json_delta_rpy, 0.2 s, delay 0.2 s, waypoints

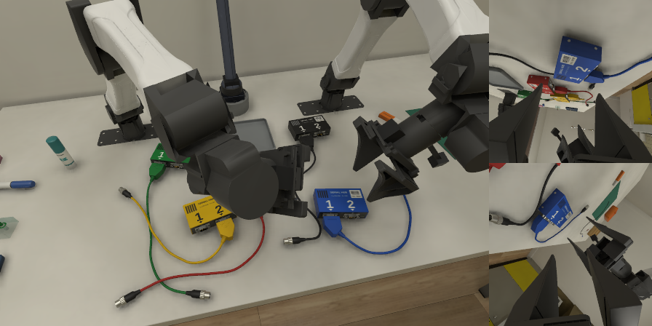R 438 38 137, -11 85 -51, -77 25 59, 44. L 423 201 82, -9 -65 -76, 99 -13 0, 75. Camera 706 -84 499, -67 11 -73, 19 98 -3

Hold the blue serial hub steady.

{"right": {"position": {"x": -9.9, "y": 37.2, "z": -21.6}, "rotation": {"roll": 0.5, "pitch": -3.4, "yaw": 5.4}}, "left": {"position": {"x": 11.3, "y": 40.2, "z": -14.9}, "rotation": {"roll": -1.3, "pitch": -0.8, "yaw": -3.8}}}
